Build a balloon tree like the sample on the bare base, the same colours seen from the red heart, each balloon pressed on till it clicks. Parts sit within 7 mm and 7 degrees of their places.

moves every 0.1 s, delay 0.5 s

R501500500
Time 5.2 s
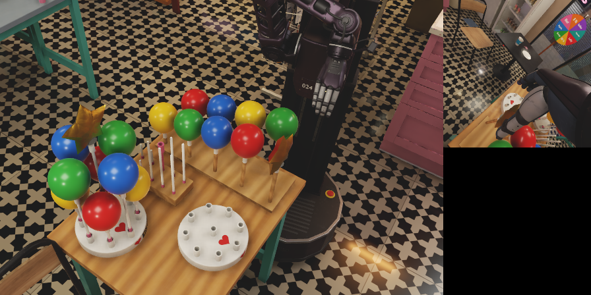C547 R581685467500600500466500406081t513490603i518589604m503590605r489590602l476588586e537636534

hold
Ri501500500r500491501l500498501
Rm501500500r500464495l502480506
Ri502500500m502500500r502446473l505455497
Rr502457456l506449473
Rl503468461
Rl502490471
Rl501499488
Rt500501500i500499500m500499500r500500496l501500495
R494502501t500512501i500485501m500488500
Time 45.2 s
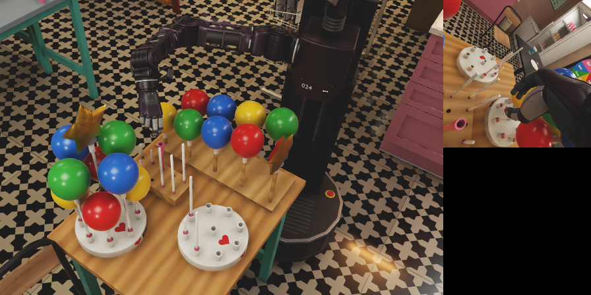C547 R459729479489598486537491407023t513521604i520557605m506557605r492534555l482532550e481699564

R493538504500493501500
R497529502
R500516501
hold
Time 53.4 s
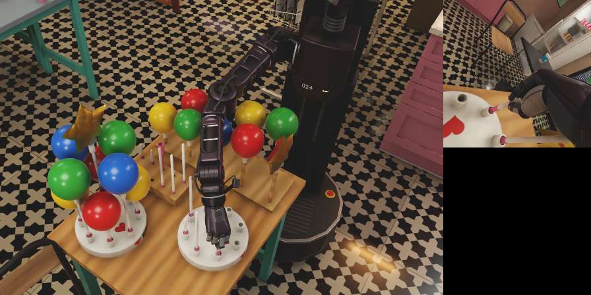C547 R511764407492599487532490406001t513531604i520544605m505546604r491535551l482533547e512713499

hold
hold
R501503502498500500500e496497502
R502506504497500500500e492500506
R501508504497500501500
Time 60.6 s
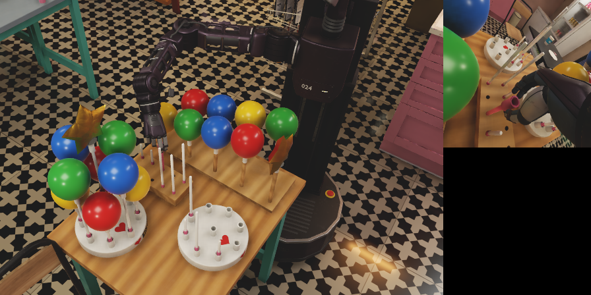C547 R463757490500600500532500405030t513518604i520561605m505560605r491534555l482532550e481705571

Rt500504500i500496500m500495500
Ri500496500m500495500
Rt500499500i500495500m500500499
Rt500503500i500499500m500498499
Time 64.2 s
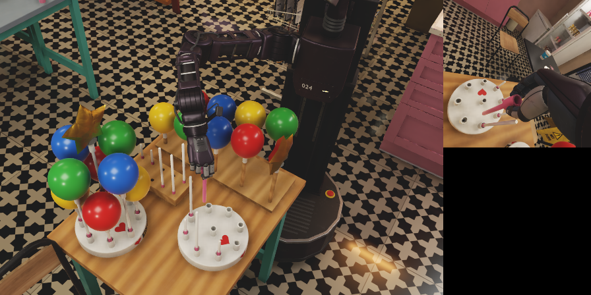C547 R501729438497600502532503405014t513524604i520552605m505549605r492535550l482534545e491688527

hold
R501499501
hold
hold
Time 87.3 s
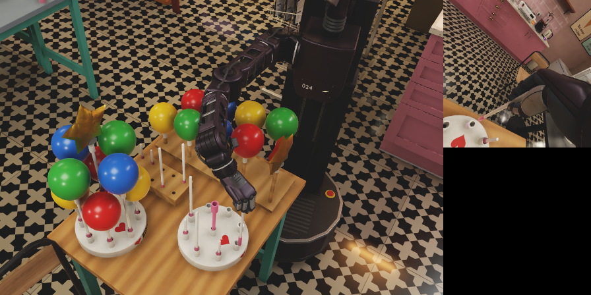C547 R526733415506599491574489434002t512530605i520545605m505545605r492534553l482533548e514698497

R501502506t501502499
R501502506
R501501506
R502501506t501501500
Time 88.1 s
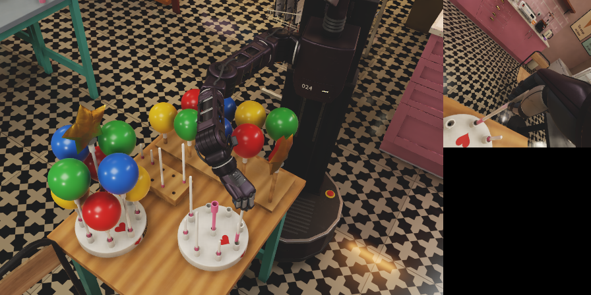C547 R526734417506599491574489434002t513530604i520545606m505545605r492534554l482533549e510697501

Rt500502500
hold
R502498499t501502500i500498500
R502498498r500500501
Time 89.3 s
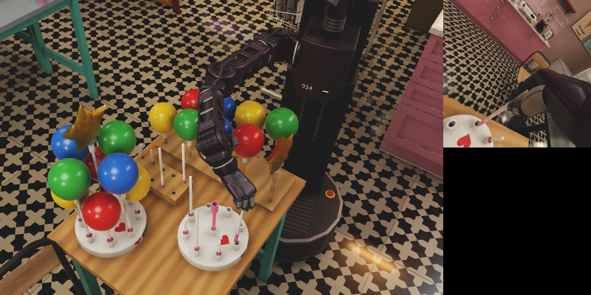C547 R526735418506599491574490434002t513530604i520544606m505544605r492534553l482533548e509697501

hold
Ri500500499
R501499500
R501495500
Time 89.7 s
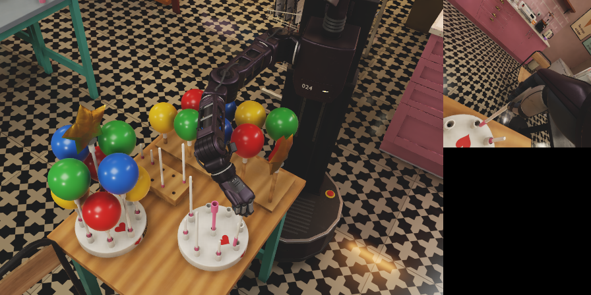C547 R526739416508599492574489434002t513530604i520544606m505546605r492534553l482533548e512700499

R501491501
R501489501
R501488501
R502488501
R502489501
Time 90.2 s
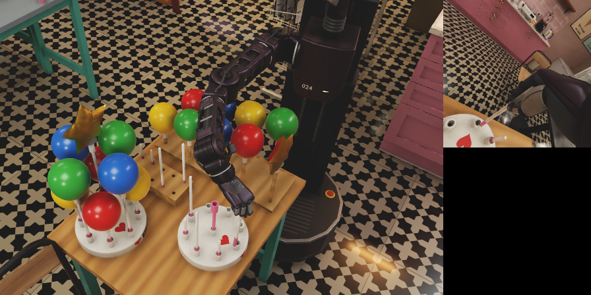C547 R525740416508599492574489434002t513530605i520543605m505545605r492534554l482533549e512701498

hold
R501497500
hold
hold
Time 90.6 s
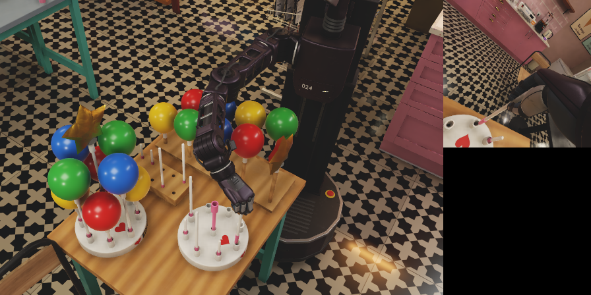C547 R525736416508599492574489434002t513530605i520544605m505545606r492534554l482533549e513699498

R500500503
R500501504
R499502504
R500502504
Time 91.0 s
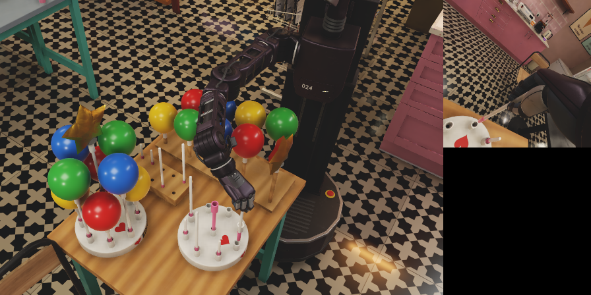C547 R525733416508599492574489434002t513530605i520544605m505545606r492534554l482533549e513698498

R500501504
R499501504
R499501504
R500501504
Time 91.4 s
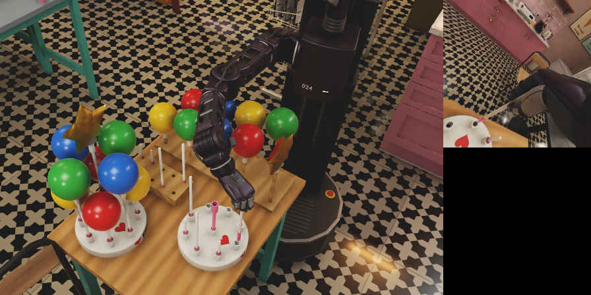C547 R525733417508599492574489434002t513530605i520544605m505545606r492534554l482533549e512698499

R500501503
R501500502
hold
hold
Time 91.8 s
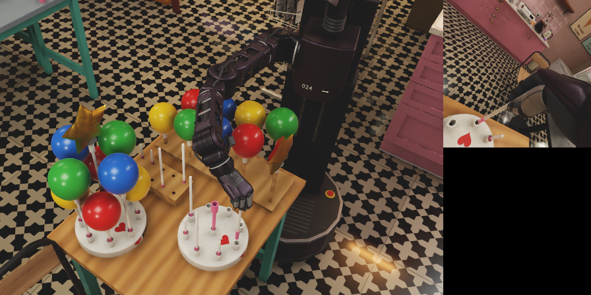C547 R524734418508599492574489434002t513530605i520544605m505545606r492534554l482533549e510698500

hold
R503500500
R504503499
R504507498
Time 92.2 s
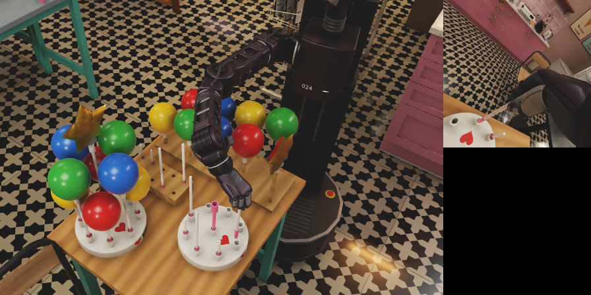C547 R524735419508599492574489434002t513530605i520544605m505545606r492534554l482533549e509698501

R502508497
R501507497501500500500
R501506497502500500500
R502506497502500500500
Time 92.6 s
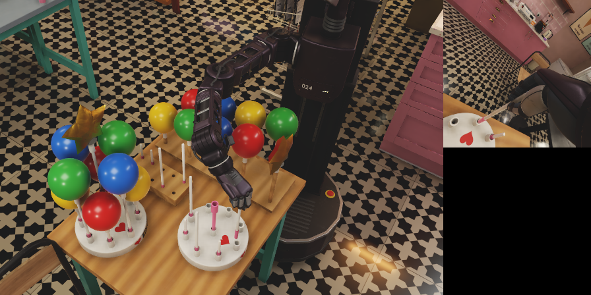C547 R524735419508599492574489434002t513530605i520544605m505545606r492534554l482533549e509698501

R502504498
hold
hold
hold
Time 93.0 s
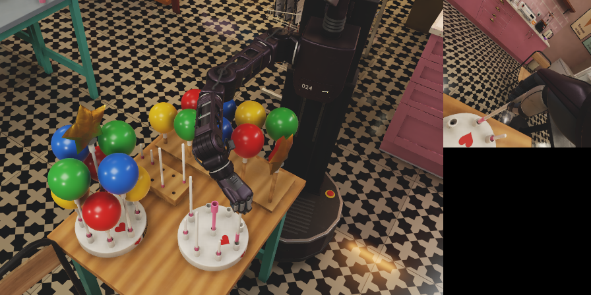C547 R525738417508599492574489434002t513530605i520544605m505545606r492534554l482533549e511700500

R501495501
R501491501
R501489501
R502489501
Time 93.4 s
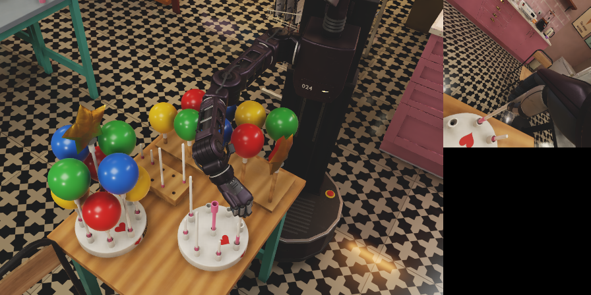C547 R525740416508599494574490434002t513530605i520544605m505545606r492534554l482533549e514701497

R502489500
R502489500
R501493501501500500500
hold
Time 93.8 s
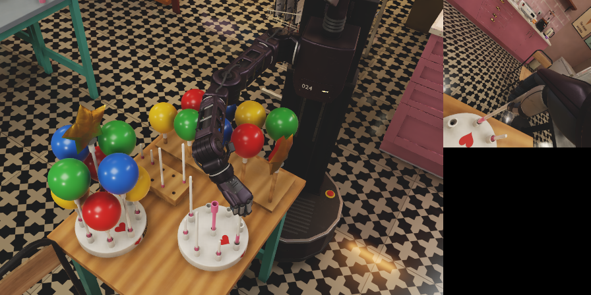C547 R525738416508599494574490434002t513530605i520544605m505545606r492534554l482533549e514701498

R501499501
hold
R502501500
R502508499
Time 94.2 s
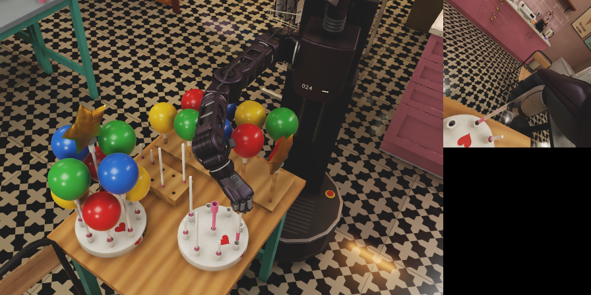C547 R525734416508599494574490434002t513530605i520544605m505545606r492534554l482533549e515698497

R502516497
R501516497
R502512498
R501512499
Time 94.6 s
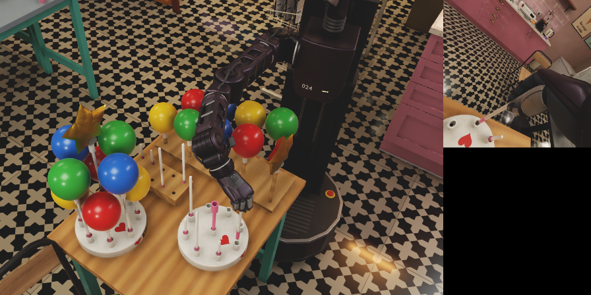C547 R525733416508600495574490433002t513530605i520544605m505545606r492534554l482533549e515698497

R501514500
R501510500
R501504500
hold
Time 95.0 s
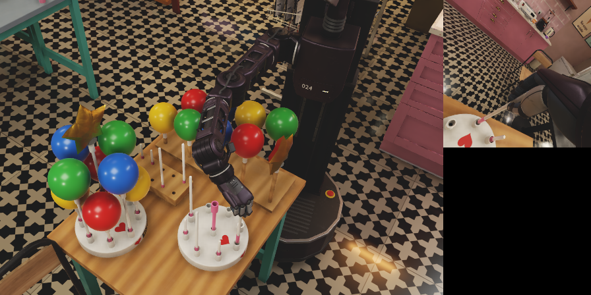C547 R525739415508600495574490434002t513530605i520544605m505545606r492534554l482533549e517701495

R502500501
hold
hold
R502499499
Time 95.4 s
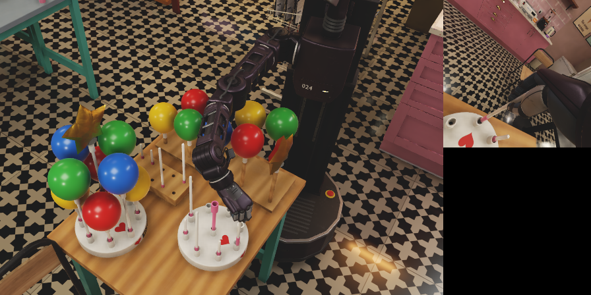C547 R525743415508600495574490433002t513529605i520544605m505545605r492534554l482533549e518704495

R503499499
R503498499
R502497500
R501497501
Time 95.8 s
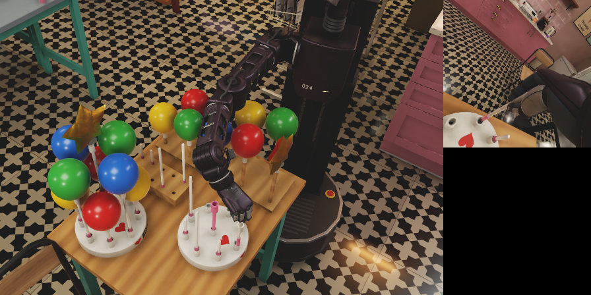C547 R525744415508600495574491433002t513529605i520544605m505544605r492534554l482533549e518704495

R500498503
R500499504
R500499504e493496505
R500499503
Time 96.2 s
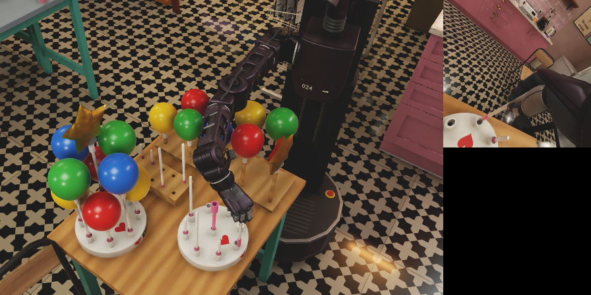C547 R525743414508600495574491433002t513529605i520544605m505545605r492534554l482533549e519704494

R500499503
R501499503
R501499503
hold
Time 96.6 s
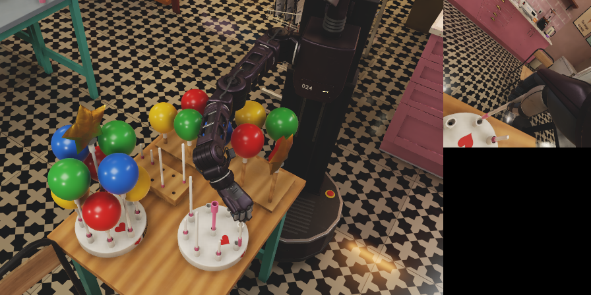C547 R525743415508600495574491433002t513529605i520544605m505545605r492534554l482533549e517703495

hold
R501499501
hold
hold
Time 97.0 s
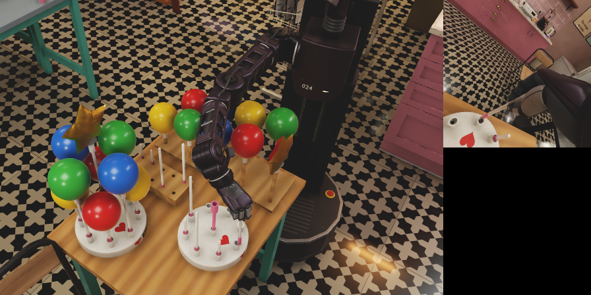C547 R525743416508600495574490433002t513529605i520544605m505545605r492534554l482533549e515702496

hold
hold
hold
hold
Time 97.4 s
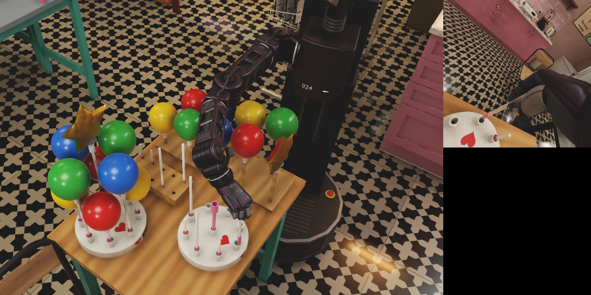C547 R525743416508600495574490433002t513529605i520544605m505545605r492534554l482533549e515702497

hold
hold
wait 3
R501499501
R500498502
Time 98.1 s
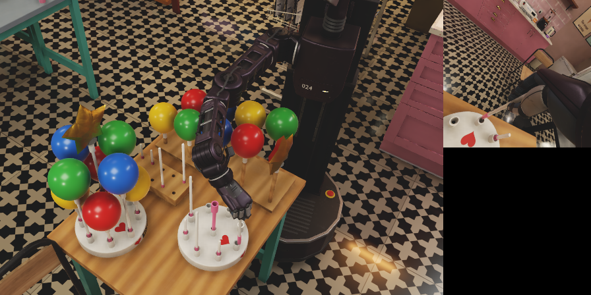C547 R525743416508600495574490433002t513529605i520544605m505545605r492534554l482533549e515702497

R499498503
R499498503
R498499503
R498499502
R499499502
R500499502
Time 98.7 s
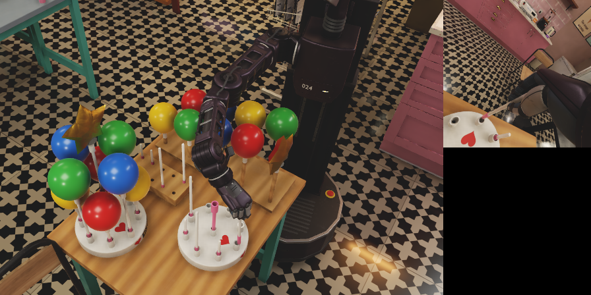C547 R524743416508600495574490433002t513529605i520544605m505545605r492534554l482533549e514702497

hold
hold
hold
R502502500
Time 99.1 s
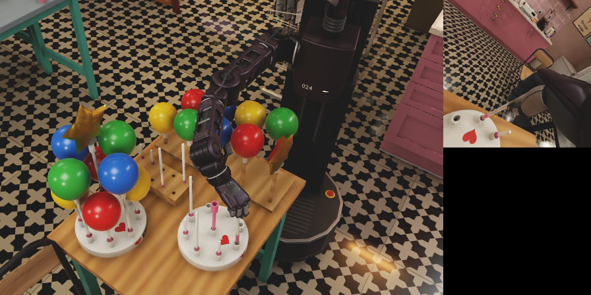C547 R523742417508600495574490433002t513529605i520544605m505545605r492534554l482533549e513702498

R502505500
R503507500500500501500
R504506499500500502500
R505507499501500502500
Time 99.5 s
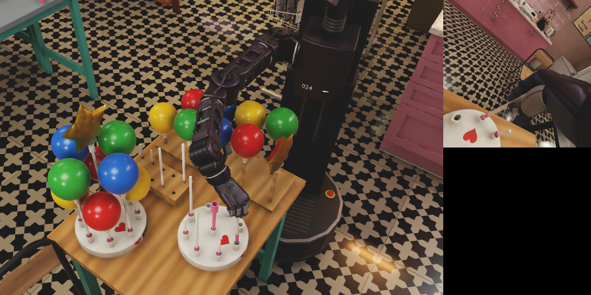C547 R523742418508600495574490433002t513529605i520544605m505545605r492534554l482533549e513702498

R505508499502500502500
R503505499501500502500
hold
R501499501
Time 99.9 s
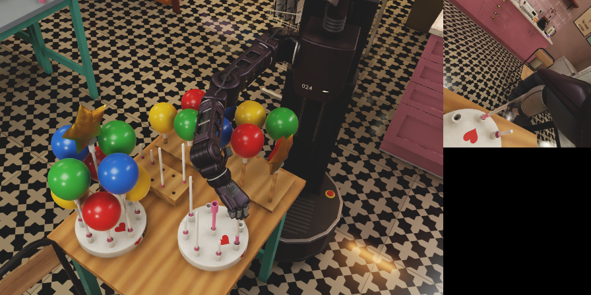C547 R523744417507600495574491433002t513529605i520544605m505545605r492534554l482533549e513703498

hold
hold
R502504500
R502508499501500501500
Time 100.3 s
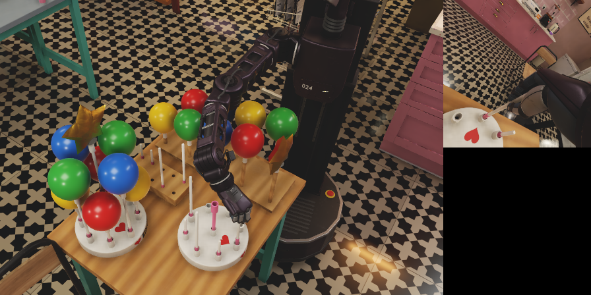C547 R524747416505600497574494433002t513529605i520544605m505545605r492534554l482533549e515704496

R502509499
R502507500
hold
R501501501
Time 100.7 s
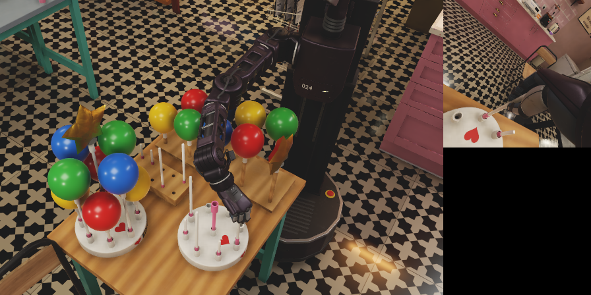C547 R524747416505600497574494433002t513529605i520544605m505545605r492534554l482533549e515704497

hold
hold
hold
Rt500501500
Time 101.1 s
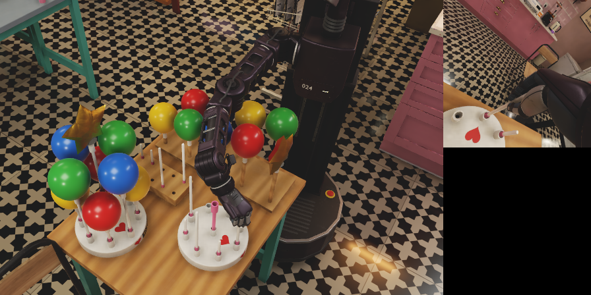C547 R525751416504600498574495433002t513529605i520544605m505545605r492534554l482533549e517706495

Rt500499500i500501500m500501500
Rt500496500i500504500m500504500
Rt500494500i500506500m500506500
Ri500509500m500509500l500500501
Rt500498500m500506500r500500501
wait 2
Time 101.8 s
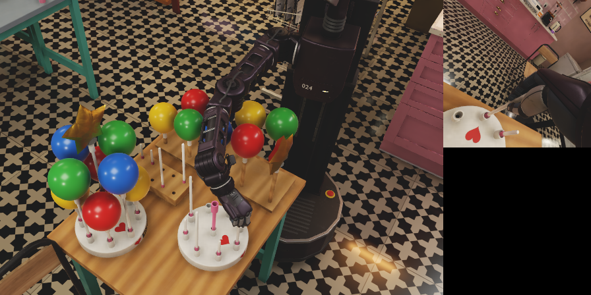C547 R525751416504600497574495433003t513529605i520544605m505545605r492534554l482533549e517706495

hold
hold
R501495501l500500501e500495499
R501487501e501487500
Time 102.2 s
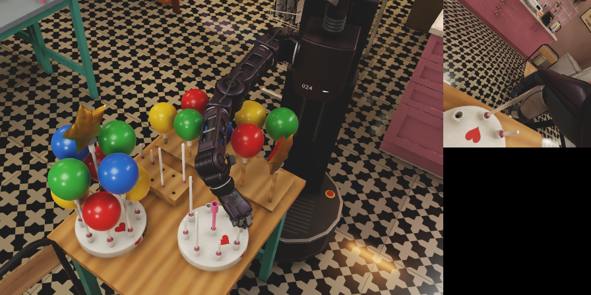C547 R525751416504600498574495433016t513524605i520552605m505553605r492534554l482533549e517706495

R502479501e501479500
R502473501e501475500
R501470501e501473500
R501469501e501472500
R501477501e500478499
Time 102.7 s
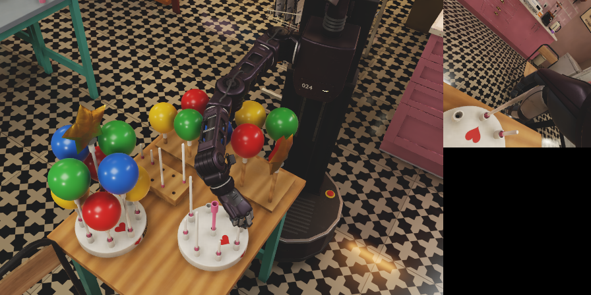C547 R525750416504600498574495433017t513524605i520554605m505554605r492534555l482533550e517705495

R502480501e500480499
R502480501e500480499
R501481501e500482499
R501488501e500487499
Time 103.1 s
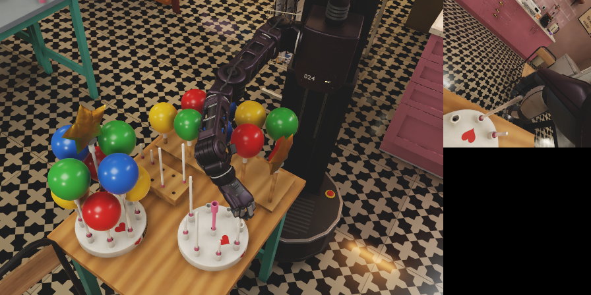C547 R525738416504600498574495433017t513524605i520554605m505554605r492534555l482533550e517695495

hold
hold
hold
hold
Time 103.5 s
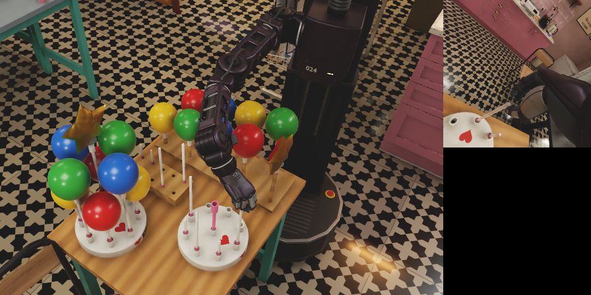C547 R525730416504600498574495433017t513524605i520554605m505554605r492534555l482533550e517686495

R501497502
R500490504499500499500
R499481508
R498473517497501498500
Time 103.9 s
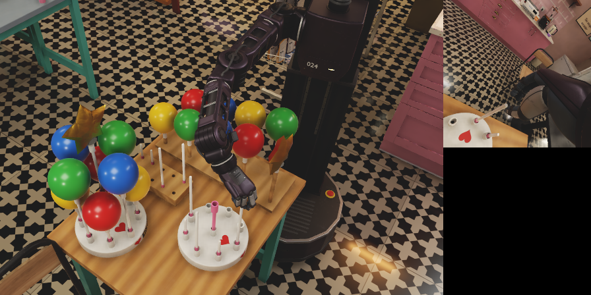C547 R525728416504600498574495433017t513524605i520554605m505554605r492534555l482533550e517683495

R497471527496501497500
R497474537495500497500
R498480543495500497500
R501492545496500496500e464495546
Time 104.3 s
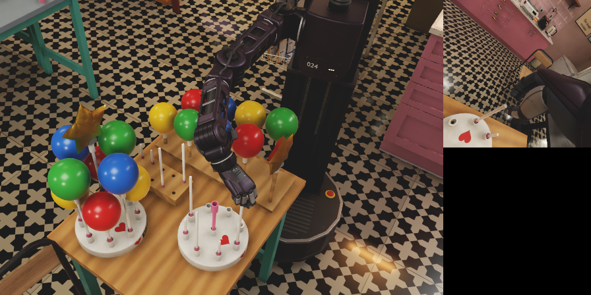C547 R524726417505600497574494433017t513524605i520554605m505554605r492534555l482533550e515682496

R504503543497500496500
R505511536497501497500
R506516527497500498500
R504517516498500498500
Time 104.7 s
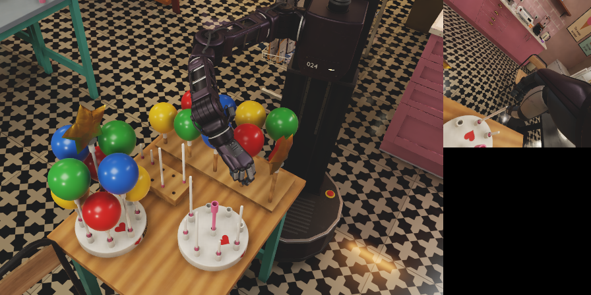C547 R523715428508599491574488433017t513524605i520554605m505554605r492534555l482533550e500676510

R503516507499500498500
R502509502
hold
hold
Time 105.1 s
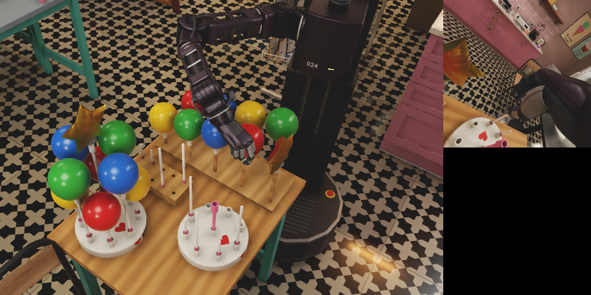C547 R525717444511598485572481433017t513524605i520554605m505554605r492534555l482533550e488676528

B500501499
B501506491
B503517476
B505529459
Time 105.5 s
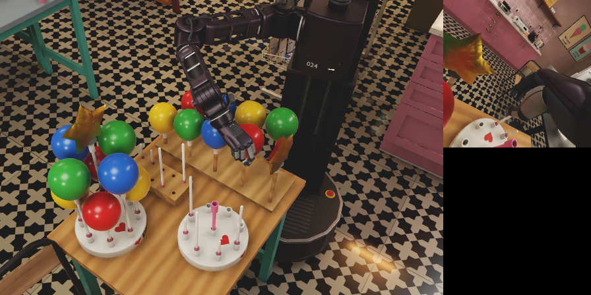C547 R526722447513598483572479434017t513524605i520554605m505554605r492534555l482533550e486679532

B507538445
B508544436
B509547432
R499501501 B509547432
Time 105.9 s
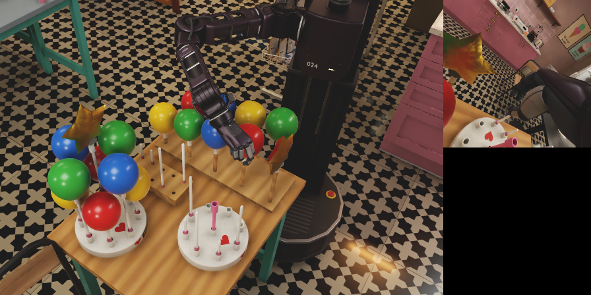C547 R525722447514598483571479433017t513524605i520554605m505554605r492534555l482533550e487679533

B508541439
B506532452
B504523467
B502511484
